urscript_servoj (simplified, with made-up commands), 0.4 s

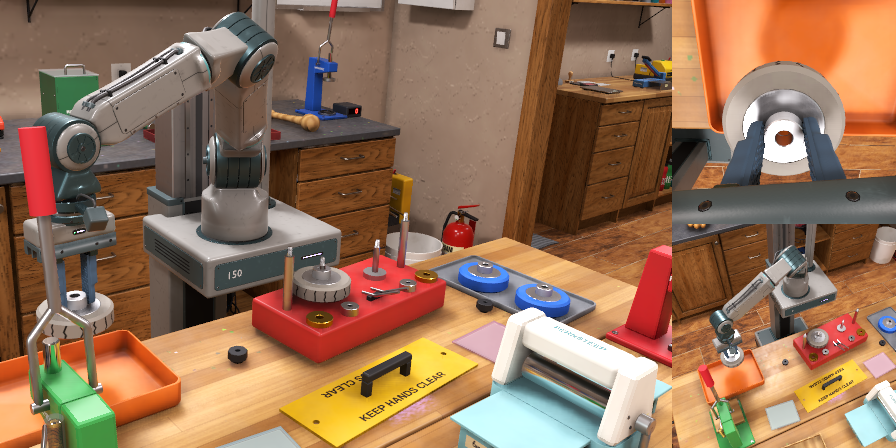R joints 25 43 -48 84 33 68 -85, 391 -469 142, 0 0 -100, 12 -99 0, 31. Torso joints 540. Base. Camera 1319 -788 599, -72 61 -33, 63 77 7
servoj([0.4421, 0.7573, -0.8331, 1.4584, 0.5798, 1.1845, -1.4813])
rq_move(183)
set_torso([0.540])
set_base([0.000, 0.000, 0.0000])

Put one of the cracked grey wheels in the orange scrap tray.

servoj([0.6357, 1.0062, -0.7955, 1.0240, 0.6680, 1.3320, -1.3544])
rq_move(255)
set_base([0.000, 0.000, 0.0003])
